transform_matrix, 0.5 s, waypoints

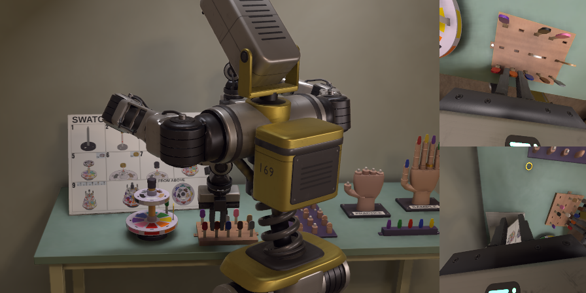R 500 -260 232, 0 0 -100, -98 20 0, 24. L 276 -42 54, 15 -8 -98, -50 -87 0, 16. Base. Camera -931 851 774, 76 -57 -31, -59 -81 3
right matrix: -0.201 -0.980 -0.002 0.500 -0.980 0.201 -0.003 -0.260 0.003 0.001 -1.000 0.232; gripper: 0.024
left matrix: 0.854 -0.497 0.153 0.276 -0.490 -0.868 -0.085 -0.042 0.175 -0.002 -0.985 0.054; gripper: 0.016
base: 0.000 0.000 0.000

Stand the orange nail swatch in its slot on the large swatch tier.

right matrix: -0.201 -0.980 -0.001 0.500 -0.980 0.201 -0.003 -0.260 0.003 0.001 -1.000 0.232
left matrix: 0.895 -0.415 0.161 0.288 -0.409 -0.910 -0.071 -0.028 0.176 -0.002 -0.984 0.128; gripper: 0.014
